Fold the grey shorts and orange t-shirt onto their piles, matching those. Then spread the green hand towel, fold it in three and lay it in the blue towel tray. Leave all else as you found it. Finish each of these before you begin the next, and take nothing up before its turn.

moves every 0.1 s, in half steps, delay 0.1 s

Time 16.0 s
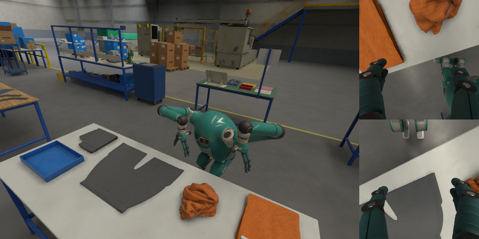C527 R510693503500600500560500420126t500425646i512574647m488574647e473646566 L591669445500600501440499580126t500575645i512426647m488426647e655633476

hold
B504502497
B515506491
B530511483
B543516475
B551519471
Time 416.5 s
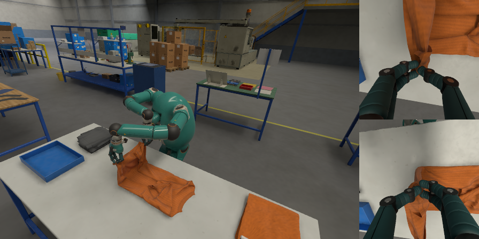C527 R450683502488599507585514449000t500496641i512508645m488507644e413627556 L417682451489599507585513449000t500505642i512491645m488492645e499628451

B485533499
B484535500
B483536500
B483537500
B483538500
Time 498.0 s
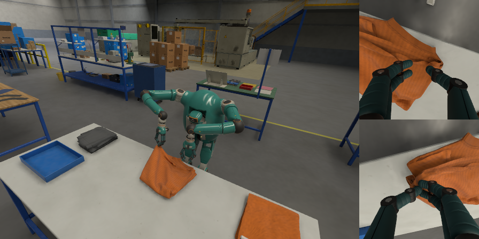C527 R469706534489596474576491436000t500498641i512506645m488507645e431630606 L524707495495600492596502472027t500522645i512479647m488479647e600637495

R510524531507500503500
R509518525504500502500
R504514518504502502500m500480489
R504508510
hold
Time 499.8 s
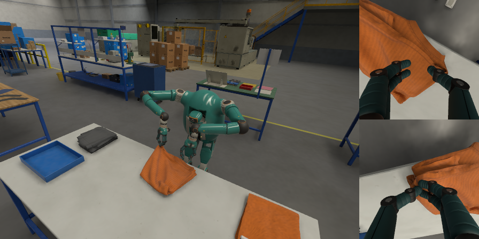C527 R470710539490597476576492436000t500498641i512506645m488507645e430631608 L522706501475597493597525491036t500527645i512474647m488474647e610639495

R499496498 L492498521505482523500i500498500
R501496497498500497500 L490502522503482524500t500503500i500497500m500497500
R501496497 L490502522503480524500t500503500
R499496498498498497500 L489500523503480524500t500503500i500496500m500496500
R499496498 L490500522505482523500t500503500
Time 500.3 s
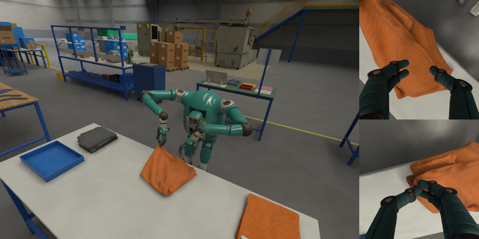C527 R470708539493596474577489437000t500498641i512506645m488507645e430631610 L519706507456589490589545509044t500531645i512470647m488470647e616643496

R499496498498500497500 L490502522505482523500t500503500i500497500m500497500
R498496497 L489502523500482523500
R499496498498500497500 L488502526497484525500
R499496498 L488504526492486526500
R501496497498500497500 L488506526490486525500
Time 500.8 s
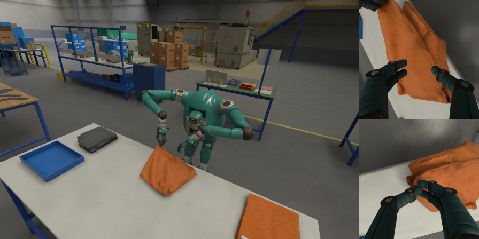C527 R470707538495596473576486437000t500498641i512506645m488507645e429631611 L515706514439577481574564521049t500534645i512468647m488468647e620654498

R500494496 L485508526489486523500
R499494498498498497500e499490503 L484508527488488526500e493564519
R499496498 L484508527488488526500
R499496498498500497500 L484512527487486525500
R498496497 L484512527487486525500
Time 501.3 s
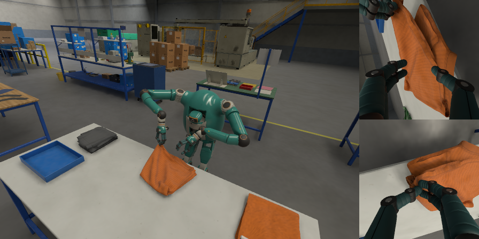C527 R470706537498596471576482438000t500498641i512506645m488507645e429629612 L510708520427558465554581522050t500534645i512468647m488467647e618672503

R498496497498500497500 L481512526488486526500
R501494497 L481514526488486526500
R499494498498500497500 L482516528487488525500
R501496497 L482514525489488523500
R499498498499498498500 L483512522489490521500e484550543
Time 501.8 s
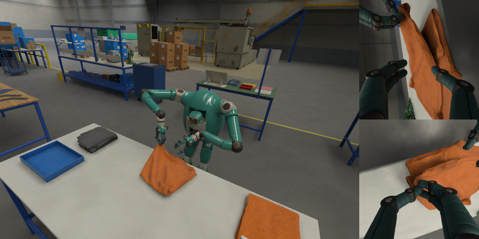C527 R470705536501595469576479438000t500498641i512506645m488507645e429629614 L505711527421536451531593518050t500534645i512468647m488467647e614693516

R499498498499498498500 L485510518492492517500e485536533
R499498498 L490506514495494510500
L495504508497496507500
hold
L500500500500500500500
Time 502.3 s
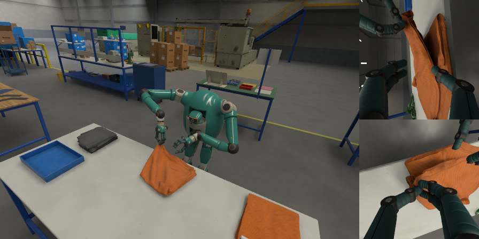C527 R470705536502595469576479439000t500498641i512506645m488507645e429629614 L503712530420526445521597515050t500534645i512468647m488467647e612699521

hold
hold
hold
R501494497501500497500
R501488494500500496500
R499482491497500495500
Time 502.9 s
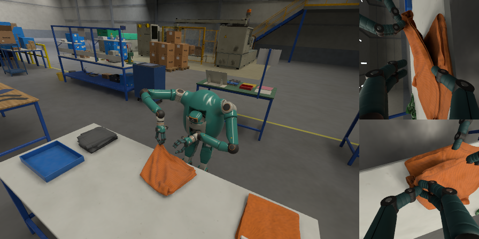C527 R470704536503595469576478439000t500498641i512506645m488507645e428629614 L503712530420526445521597515050t500534645i512468647m488467647e612699521

R500478488496500493500
R501472486495500491500
R499470484494500490500
R501472486495498491500
R502476487496498493500
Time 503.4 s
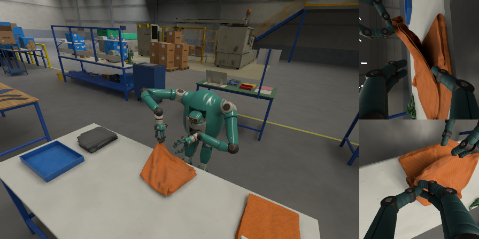C527 R470697532510593465574470440000t500498641i512506645m488507645e428627616 L503712530420526445521597515050t500534645i512468647m488467647e612699521

R501480490496500493500
R500486493497500495500
hold
hold
hold
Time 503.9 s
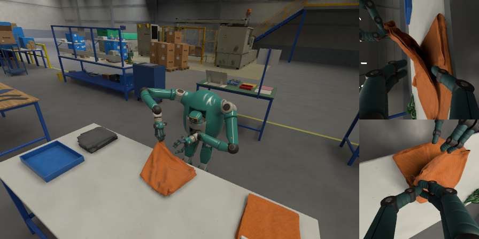C527 R470693530514592463573465441000t500498641i512506645m488506645e428627617 L503712530420526445521597515050t500534645i512468647m488467647e612699521

R500500500
L499500498501500502500
L499500498504498502500
L498502497509496506500
L496502493511496510500
L494502490512494512500
L491500489516494514500
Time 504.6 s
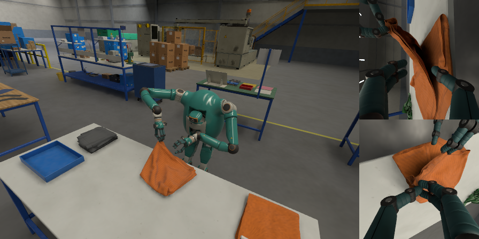C527 R470693530514592463573465441000t500498641i512506645m488506645e428627617 L502713529420525445515596522050t500534645i512468647m488467647e613700523

L490500487517492516500
L489504486516492514500e496508509
L486504485516492514500e495506508
L485502483516494514500
L485502483515494512500
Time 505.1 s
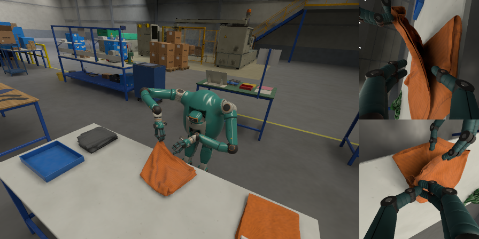C527 R470693530514592463573465441000t500498641i512506645m488506645e428627617 L499713525421523443501593537050t500534645i512468647m488467647e612703526

L482504483511494510500
L478504480508496509500
L476506477507496507500
L475504478507498507500
L476504480507498507500e481498495
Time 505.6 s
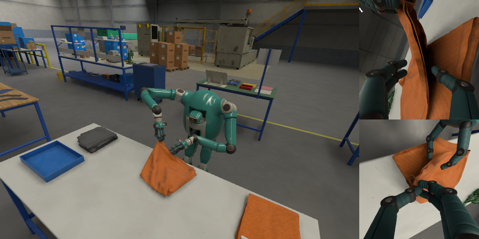C527 R470693530514592463573465441000t500498641i512506645m488506645e428627617 L493714520422521441491589545050t500534645i512468647m488467647e608704528

L480504482506498506500
L484504486504498502500
L490502492504498502500
hold
L499500498500500500500
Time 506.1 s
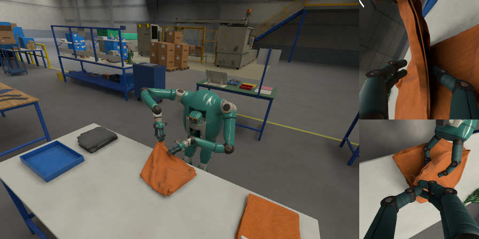C527 R470693530514592463573465441000t500498641i512506645m488506645e428627617 L489715516422521441486586549050t500534645i512468647m488467647e605704527

hold
L500500500
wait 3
Lt500495500i500506500m500506500
hold
Lt500495500
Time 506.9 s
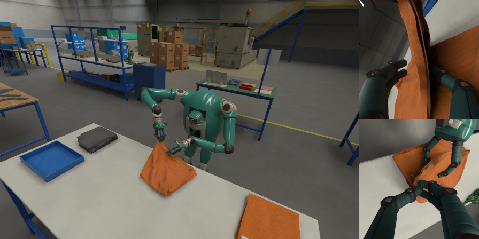C527 R470693530514592463573465441000t500498641i512506645m488506645e428627617 L488715516422521441486586548046t500532645i512470647m488470647e605704527

Lt500495500i500506500m500506500
Lt500495500i500506500m500506500
Lt500495500i500506500m500506500
Lt500495500i500506500m500506500
Lt500495500i500506500m500506500
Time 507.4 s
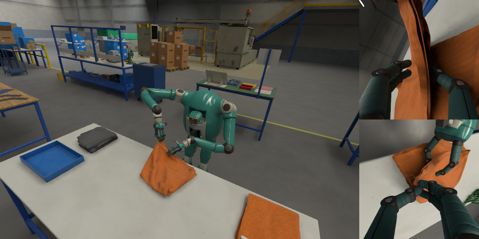C527 R470693530514592463573465441000t500498641i512506645m488506645e428627617 L488715516422521441486586549030t500525645i512478647m488478647e605704527

Lt500495500i500506500m500506500
Lt500495500i500506500m500506500
Lt500495500i500506499m500506499
Lt500495500i500506499m500506499
Rt500517490i500483491m500483491 Lt500495500i500506500m500506500
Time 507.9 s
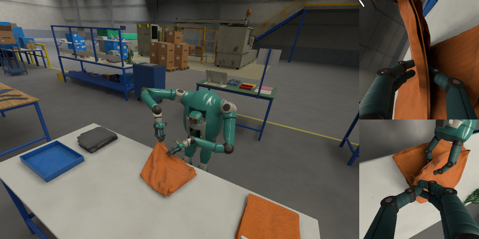C527 R470693530514592463573465441000t500498641i512506645m488506645e428627617 L488715516422521441486586548014t500517645i512487647m488487647e605704527

R500500500498500501500t500502498i500496497m500496497 Lt500495500i500505500m500505500
Rt500485503i500511501m500511501 Lt500495500i500505500m500505500
Rt500479504i500517501m500516501 Lt500495500i500506500m500505500
Rt500477505i500518502m500518502 Lt500495500i500505500m500505500
Rt500487502i500511501m500510501 Lt500495500i500505500m500505500
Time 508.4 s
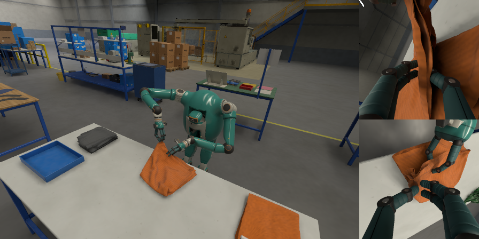C527 R470693530513592462573465441017t500483644i512517646m488517646e428627617 L488715516422521441486586548000t500511646i512494647m488493647e605704527

Rt500496501i500504501 Lt500494499i500506499m500506499
Lt500493499i500505499m500506499
Rt500501500i500499500 Lt500494498i500505498m500506498
Lt500482491i500515493m500515493
R497498502501500502500 L501494497499502498500t500471482i500524487m500524487
R494494506504500502500 L503488493498504497500t500467478i500527484m500526484
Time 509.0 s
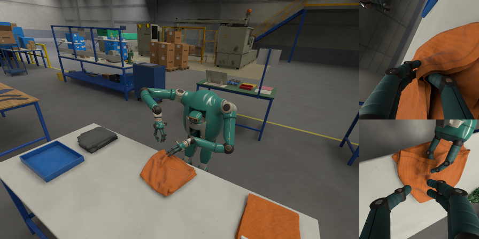C527 R470693530513592462573465441031t500476646i512523647m488523646e428627617 L488715516422521441487586548000t500508646i512497648m488496648e606704527

R492492510506500501500 L506480487498506497500
R490492511507502503500 L507474481499508494500
R488494515509502504500 L507470477497510492500t500469479
R489494516509502504500 L507468472495512491500e516452453
R491494515509502504500 L508466471495512491500
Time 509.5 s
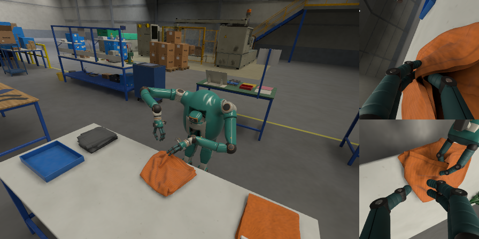C527 R467691533510594468573471439031t500476646i512523647m488523646e428624618 L490709511419524446495588547000t500507646i512498647m488497647e609695518

R491496512509502504500 L507466470496512490500
R493500511509502504500 L507470470496514490500
R497500511509502504500 L508470467496514490500
R503500508509502504500 L506472468496512493500
R504504507509502504500 L506474468496512493500
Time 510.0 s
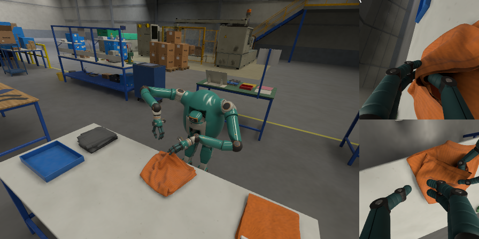C527 R466691537506597476573479435031t500476646i512523647m488523646e429623617 L492700503415529455508590543000t500507646i512498647m488497647e614681507

R504512507508502502500 L508478467495512491500
R504518507508504502500 L507476465493512493500
R506524506508504502500 L504476465493512493500
R508530505507502503500 L503476463493514493500
R509536504507502503500e506508480 L504478460495514491500e511436479
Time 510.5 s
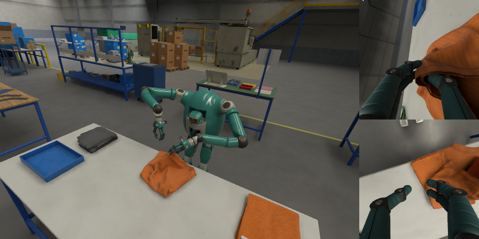C527 R467695539504599483572486432031t500476646i512523647m488523646e430625612 L494694494413533463519591536000t500507646i512498647m488497647e618667501

R510540505508502502500 L505480462495512491500e507436481
R509538504508504502500 L503482463494510494500e505444485
R509540504508504502500 L502486466494510494500e503452489
R510532501506502501500 L502488473496508493500
R507524500 L502490480497506495500
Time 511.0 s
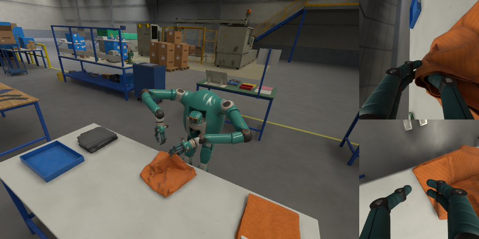C527 R470706540501600490570492429031t500476646i512523647m488523646e431628607 L495689484412537471528591529000t500507646i512498647m488497647e619652497

R503514501501500502500 L503496489
L500498496
hold
hold
hold
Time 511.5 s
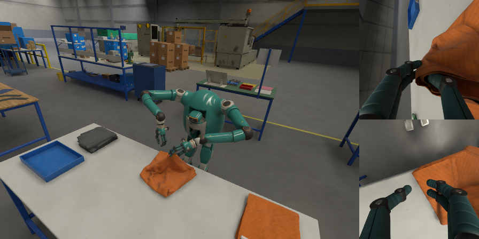C527 R470708540501600491570493429031t500476646i512523647m488523646e432629606 L495689482412538472530591528000t500507646i512498647m488497647e619650497

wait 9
R507500496 L502500499500502500500
R514502489502498499500 L502498499
R519504481502494499500 L501494494499502503500
R524506478502494499500 L501492494499504503500
R527508476503492498500 L504490491
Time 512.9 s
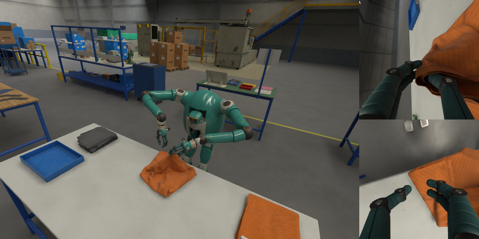C527 R474709537501600492572494431031t500476646i512523647m488523646e434631601 L495688482411537474530592527000t500507646i512498647m488497647e620650497

R529510475503492498500 L503488489499504503500
R527514476502492499500 L502486487499504503500
R527518479502492499500 L502484487499504503500
R525518480503492498500 L501482486499504503500
R524520483503492498500 L501484483500506500500
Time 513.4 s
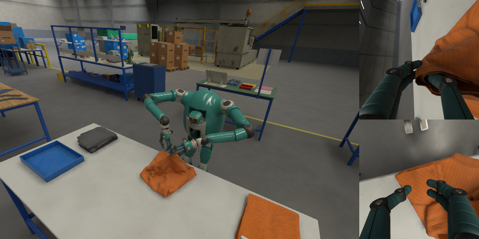C527 R482713530504600496577494437031t500476646i512523647m488523646e439635592 L495684478409535477529592525000t500507646i512498647m488497647e621646497

R522520486502492499500 L501482483500506500500
R520522487502492499500 L501480483499506503500
R517526489500494500500e515512482 L502480480499506503500
R517530489500494500500e513512483 L501476476499506503500
R515530491e512516485 L500474477498506504500
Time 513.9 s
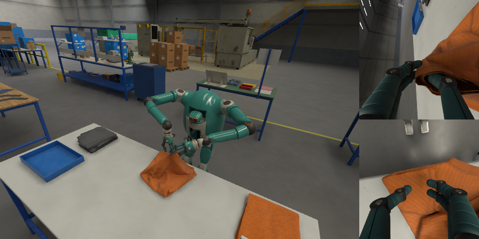C527 R487719527504600497581495442031t500476646i512523647m488523646e443638586 L496678473407533482528593523000t500507646i512498647m488497647e621638496

R510532494500496500500e510520489 L501480478499506503500
R507524496 L500480481499504503500
R505518497500498500500 L499486487499504503500
R503510498 L499492494
hold
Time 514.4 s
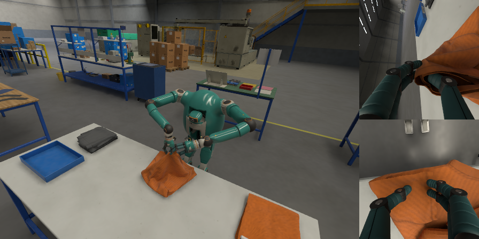C527 R489725526504600498583495444031t500476646i512523647m488523646e445642584 L496673469406530485527594522000t500507646i512498647m488497647e620634496

hold
hold
hold
L500502500
hold
L500502500
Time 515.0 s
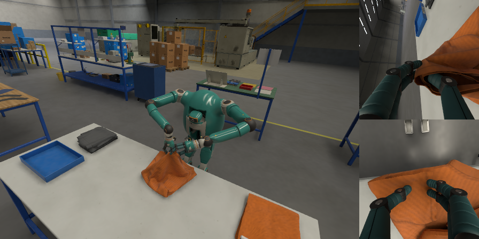C527 R489725526504600498583495444031t500476646i512523647m488523646e445642584 L496674469406530485527594522000t500507646i512498647m488497647e620634496

hold
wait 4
R500502500497498499500
R500504500
R500506500
R500506500
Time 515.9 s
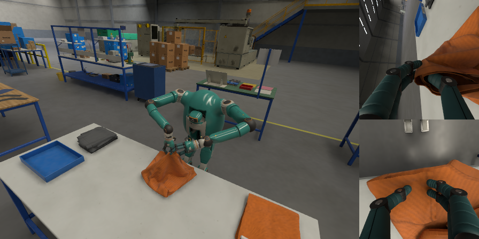C527 R489726526505600496583494445031t500476646i512523647m488523646e445643585 L496674469406530485527594522000t500507646i512498647m488497647e620634496

R500506500
R500504500
R500504500
R500504500
R500506500
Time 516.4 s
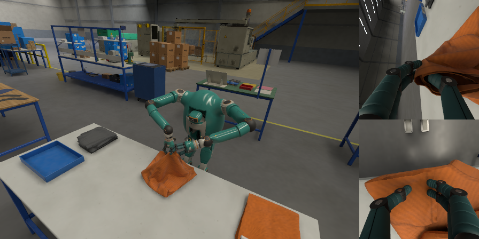C527 R489727526505600496583494445031t500476646i512523647m488523646e445644585 L496674469406530485527594522000t500507646i512498647m488497647e620634496

hold
R500504500
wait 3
R502506499501500502500
R502506499504500502500
Rt500509497i500493498m500494498
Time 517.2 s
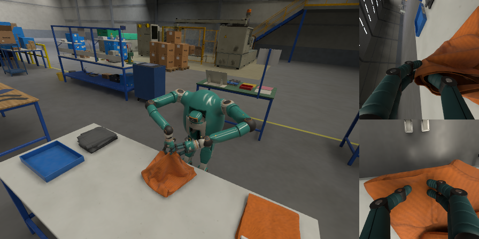C527 R489728526504600497583495445030t500476645i512523647m488523646e446644583 L496674469406530485527594522000t500507646i512498647m488497647e619634496

R501504502499500498500t500518494i500486496m500487496 L500500500
R499502503498500497500t500527488i500479492m500479493
R498502501498500497500t500525487i500479491m500479492
R500502500498500497500t500518491i500484494m500483494
R500502500497500495500t500513494
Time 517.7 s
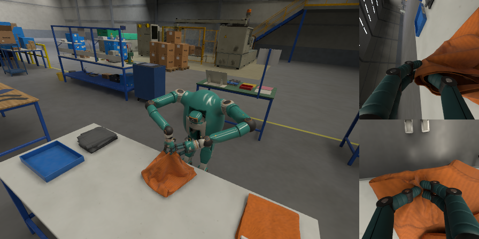C527 R489728526505600497583494445000t500495638i512509642m488509642e445644585 L496674469406530485527594522000t500507646i512498647m488497647e620634496

R500504500
R500504500498500497500t500515492i500485494m500486494
R500504500498500497500t500516491i500484493m500485493
R500504500498500497500t500517491
R500504500498500497500i500483493m500484493
